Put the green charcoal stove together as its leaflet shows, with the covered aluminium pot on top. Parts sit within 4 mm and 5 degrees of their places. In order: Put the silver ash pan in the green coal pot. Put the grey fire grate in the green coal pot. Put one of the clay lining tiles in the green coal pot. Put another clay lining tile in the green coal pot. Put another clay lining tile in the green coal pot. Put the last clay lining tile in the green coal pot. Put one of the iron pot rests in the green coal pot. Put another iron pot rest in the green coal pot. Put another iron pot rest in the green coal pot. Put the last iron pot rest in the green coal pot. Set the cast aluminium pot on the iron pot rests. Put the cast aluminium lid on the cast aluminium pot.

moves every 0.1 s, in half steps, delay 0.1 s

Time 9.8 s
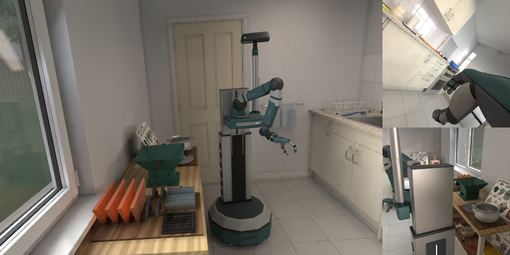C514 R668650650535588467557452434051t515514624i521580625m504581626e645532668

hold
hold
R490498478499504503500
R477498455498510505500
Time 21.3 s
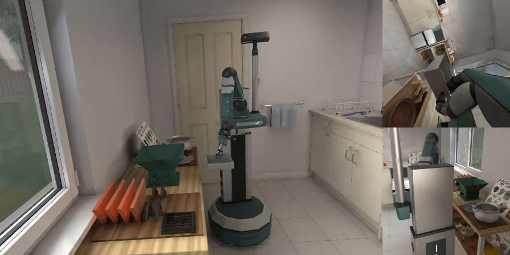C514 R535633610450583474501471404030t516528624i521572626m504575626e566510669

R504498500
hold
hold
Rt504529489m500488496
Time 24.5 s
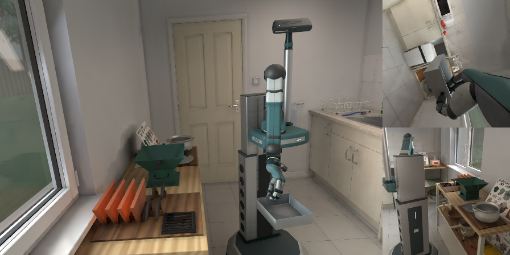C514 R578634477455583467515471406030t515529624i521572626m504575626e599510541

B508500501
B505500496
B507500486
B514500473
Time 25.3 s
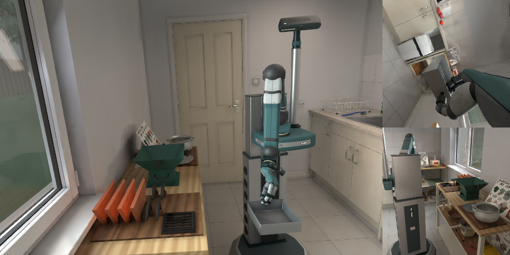C514 R565633469451583473503471405030t515528624i521571626m505575625e595510530

B542497427
R501498497 B545497423
R500498500497500499500 B547497420
B547496419
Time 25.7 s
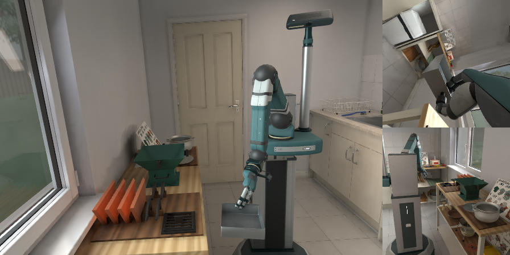C514 R539633466446583484483471406030t515528624i521571626m505574625e582510519

B546496418
B545497423
R502496499 B543497430
B539497434
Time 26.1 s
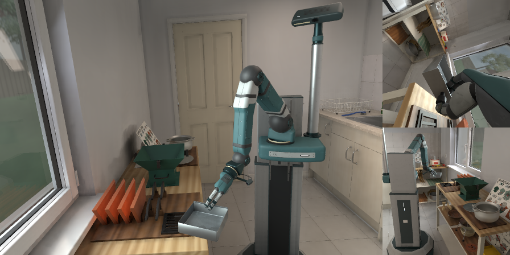C514 R508634469444583499459471414030t515528624i521571626m505574625e561510509

B534498441
B528498453
R504496498 B522499463
B516499474
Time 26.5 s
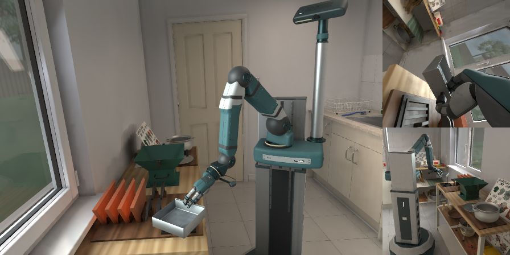C514 R492634475444583506447471420030t516528624i521571626m505574625e551510506

R504496498 B509499486
R505496497
hold
hold
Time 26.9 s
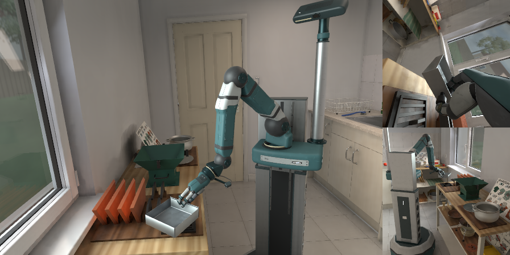C514 R488634475445583508445471422030t516528624i521571626m505574625e547510505

hold
hold
R503496501 B498500505
B494500519
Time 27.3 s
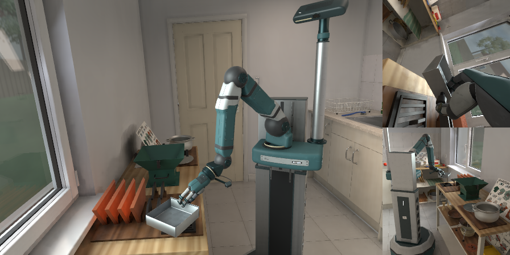C514 R488634475445583508445471422030t516528624i521571626m505574625e547510505

R502496499 B488500537
R503496497 B482499551
R505496497 B479499559
B479499558
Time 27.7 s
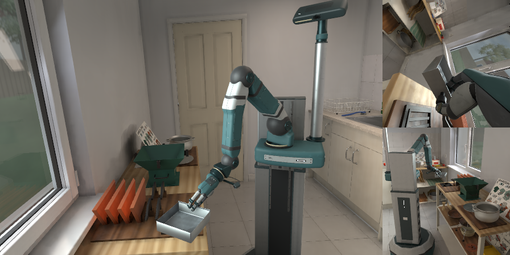C514 R502634465444583500456471415030t516528624i521571626m505574625e557510503

B482499551
B487500537
B493500520
R499498498
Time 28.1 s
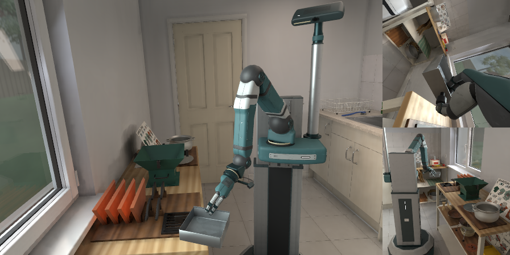C514 R514633460444583494466471411030t515528624i521571626m505574625e564510503

hold
R500498500
hold
hold
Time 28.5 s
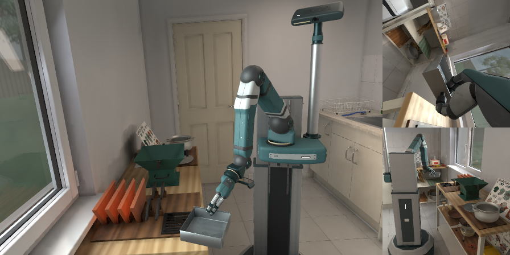C514 R514634459444583494466471411030t515528624i521571626m505574625e564510503

hold
R496498524497506499500
R488498550497512499500
R480500580499518498500
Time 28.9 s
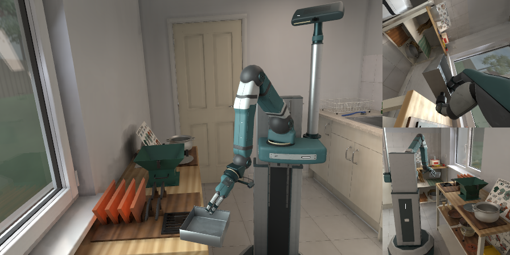C514 R514634463445583495464471412030t515528624i521571626m505574625e564510503

R474504600498524496500
R471506613500528496500
R469506620500530496500
R479512622499530498500
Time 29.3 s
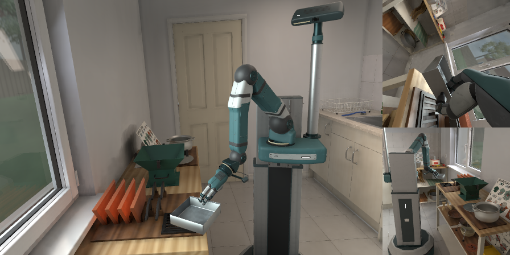C514 R508635483448585505448473419030t516528624i521571626m505574625e559509511

R490516621498528501500
R496520614498528501500
R498520605498526501500
R498518596499524503500
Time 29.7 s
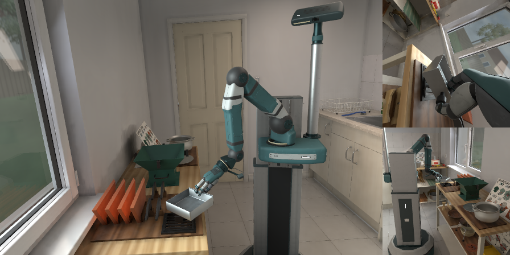C514 R506640510451586517431474433030t516528624i521571626m505574625e550512524

R500516590499522503500
R501516588498522501500
R503518587498522501500
R504518586499522503500
